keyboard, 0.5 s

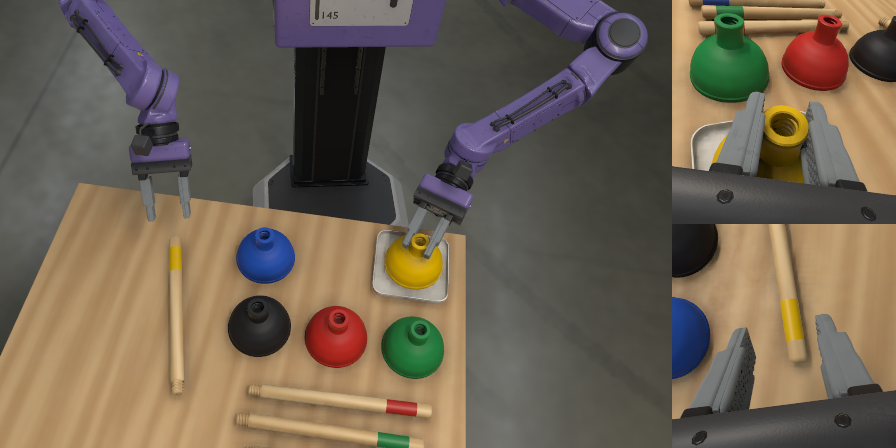R -234 880 601, 10 77 -63, -99 0 -15, 49. L 204 901 561, -46 34 -82, -87 0 49, 31. Camera 990, 5 83 55, 100 -6 0

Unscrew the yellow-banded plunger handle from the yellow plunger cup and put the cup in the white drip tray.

R> a1 r13 w5 L> f6 x31
